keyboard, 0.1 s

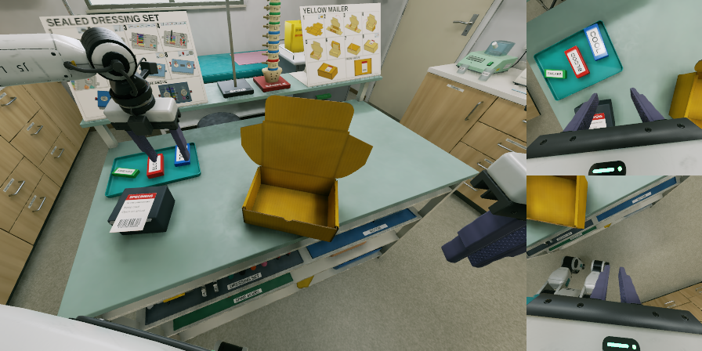R 298 285 116, 0 100 0, 98 0 -21, 22. L -255 340 408, -3 98 20, 100 2 7, 76. Base. Camera 496, 0 72 70, 100 0 0

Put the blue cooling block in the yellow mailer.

L> a8 f8 w25 i2 q2
